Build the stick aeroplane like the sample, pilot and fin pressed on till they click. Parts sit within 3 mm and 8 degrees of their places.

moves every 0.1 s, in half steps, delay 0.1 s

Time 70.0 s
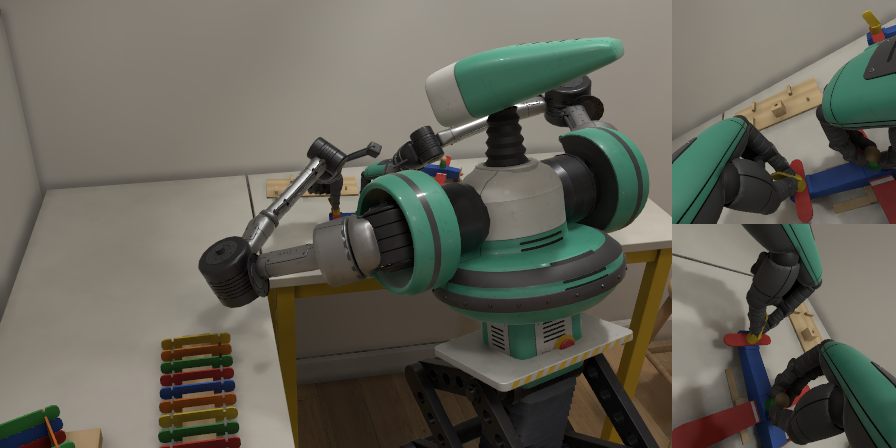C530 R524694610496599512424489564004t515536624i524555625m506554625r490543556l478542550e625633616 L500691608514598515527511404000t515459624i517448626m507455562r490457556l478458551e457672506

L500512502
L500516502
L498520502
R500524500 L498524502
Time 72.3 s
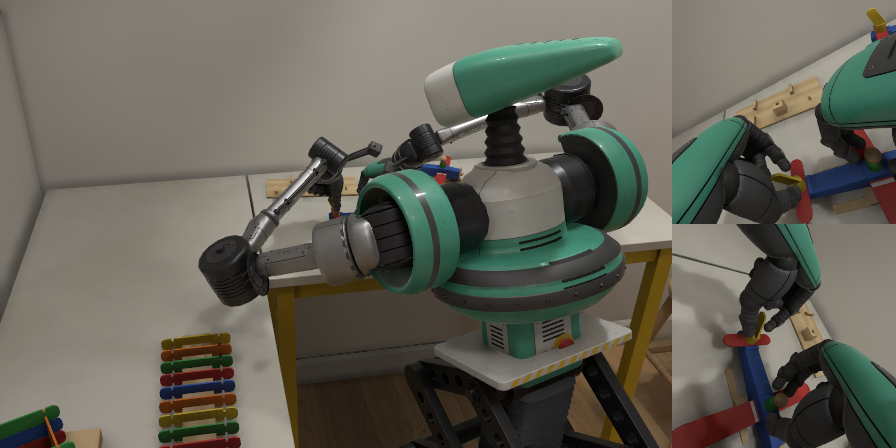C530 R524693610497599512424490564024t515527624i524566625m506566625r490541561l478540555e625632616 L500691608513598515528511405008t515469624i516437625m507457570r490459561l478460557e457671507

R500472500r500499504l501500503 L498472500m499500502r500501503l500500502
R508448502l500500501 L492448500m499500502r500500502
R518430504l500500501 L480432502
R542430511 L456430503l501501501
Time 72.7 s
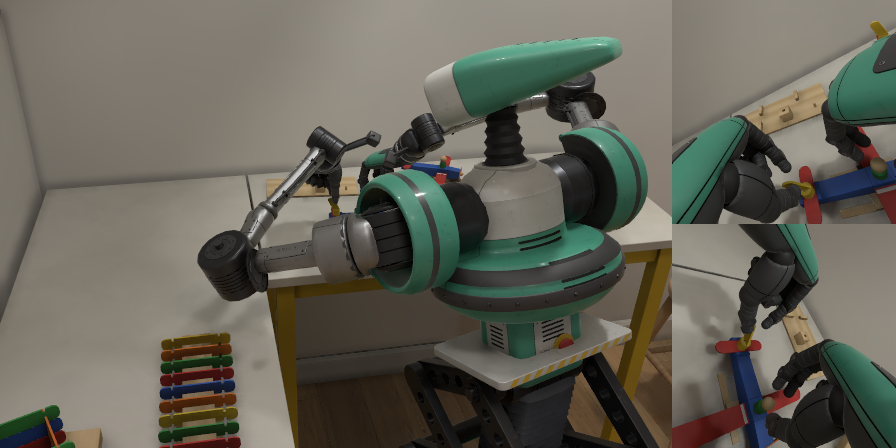C530 R525686611497599512424490564024t515527624i524566625m506566625r490540566l479539559e626630615 L499684608513598515528511405006t515469624i515438625m506457573r490460566l478460559e457670508

R566438515 L430438505
R582446520e594488478 L414448504
R582456518e593492470 L416454504502498500500
R554474511e562498479 L444472501
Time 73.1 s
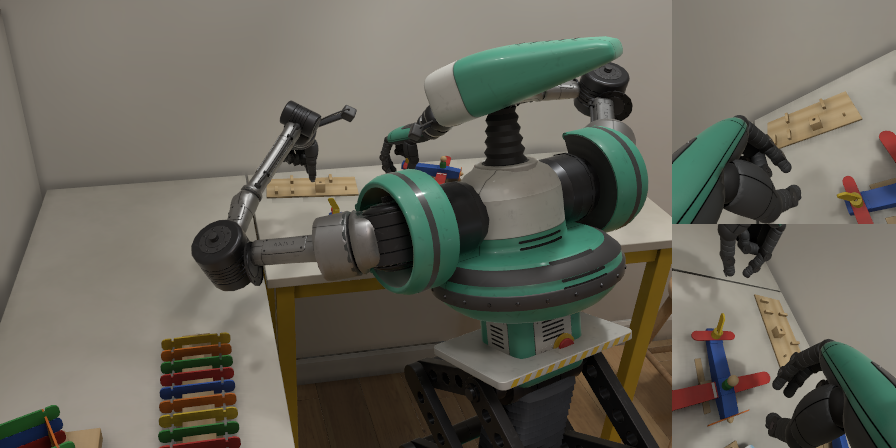C530 R538673614496599512424490564024t515527624i524566625m506566625r490540566l479539559e641626612 L485671609514598515528510405006t515469624i515438625m506457574r490460566l479461560e455664507

Re522506494
hold
hold
R500498500
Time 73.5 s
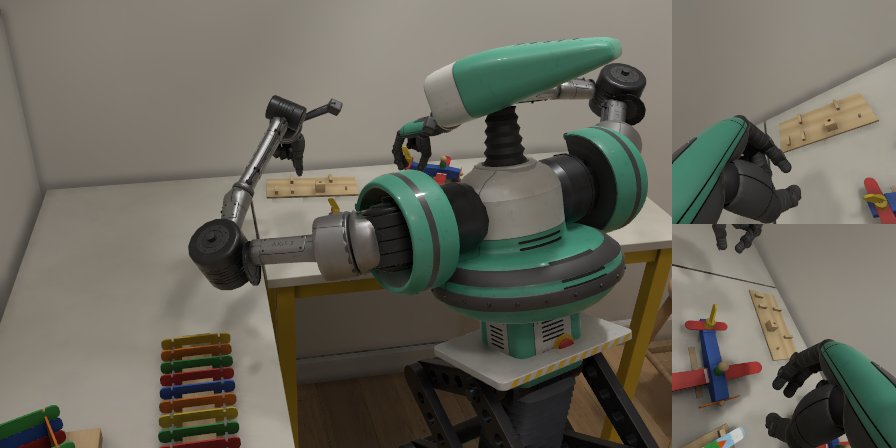C530 R543671615497599512423490564024t515527624i524566625m506566625r490540566l479539559e648626609 L480669609514598515529511405006t515469624i515438625m506457574r490460566l479461560e454662505

hold
L502498498
L502498498
L502498498
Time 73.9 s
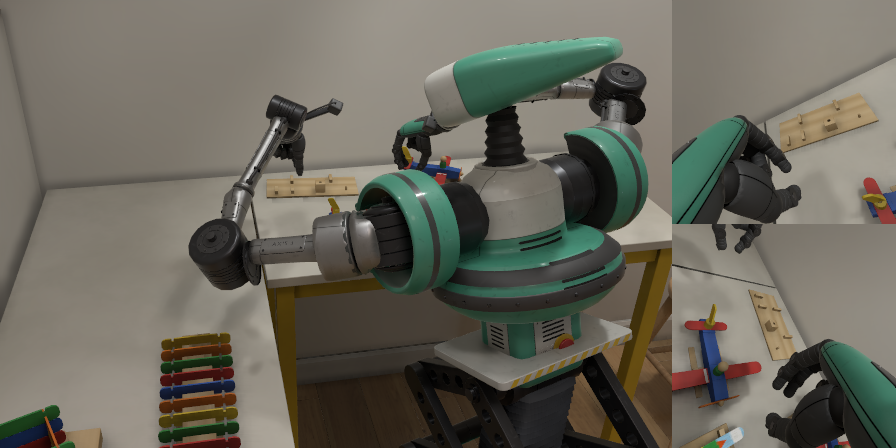C530 R543671615497599512424490564024t515527624i524566625m506566625r490540566l479539559e648626609 L480669609514598516529511405006t515469624i515438625m506457574r490460566l479461560e454662505

hold
hold
hold
hold
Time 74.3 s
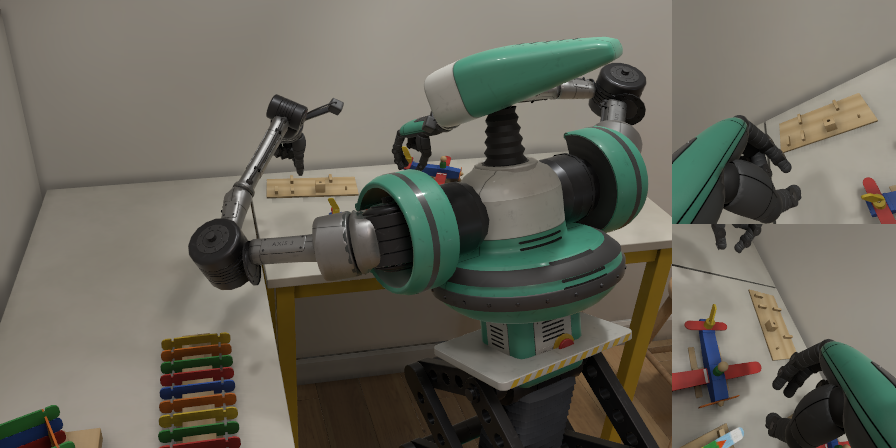C530 R543671615497599512424490564024t515527624i524566625m506566625r490540566l479539559e648626609 L480669608514598516529511405006t515469624i515438625m506457574r490460566l479461560e454662505

hold
hold
hold
hold
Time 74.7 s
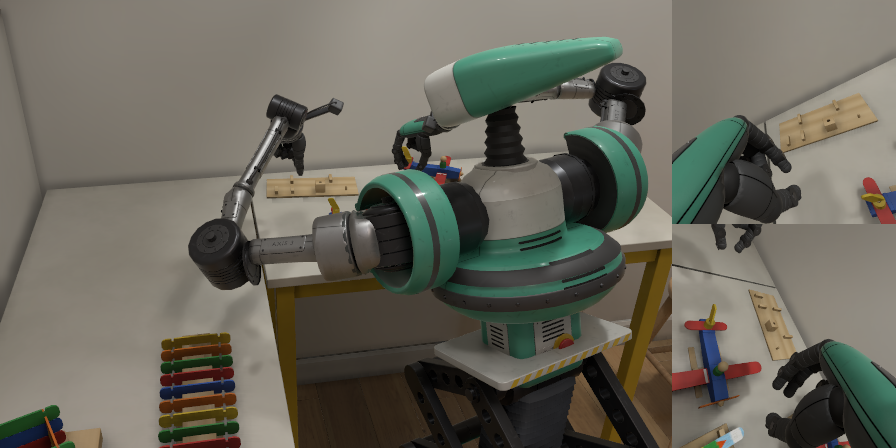C530 R543671615497599512424490564024t515527624i524566625m506566625r490540566l479539559e648626609 L480669609514598516529511405006t515469624i515438625m506457574r490460566l479461560e454662505

done
